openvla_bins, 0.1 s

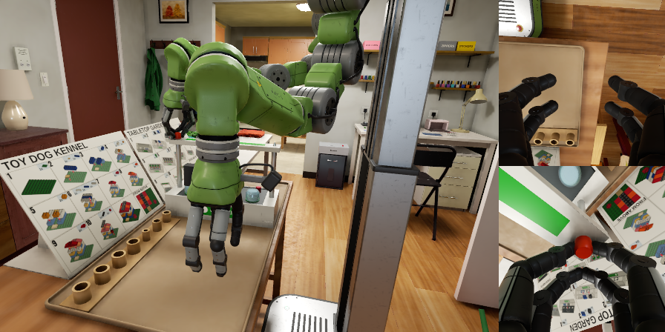R -246 -114 979, -16 87 47, -86 11 -50, 12, tips 18 -12 144, 18 16 145, -18 5 145, -18 -4 145. L -50 130 446, -4 96 29, -20 28 -94, 60, tips 18 38 146, 18 -38 146, -18 -38 146, -18 38 146. Base. Camera 453, 3 -96 -29

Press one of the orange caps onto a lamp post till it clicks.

127 126 127 127 128 129 0 128 128 128 128 128 128 128 128 128 128 128 128 128 128 128 128 128 128 122 128 128 128 128 128 128 128 128 128 128 128 128 128 128 128
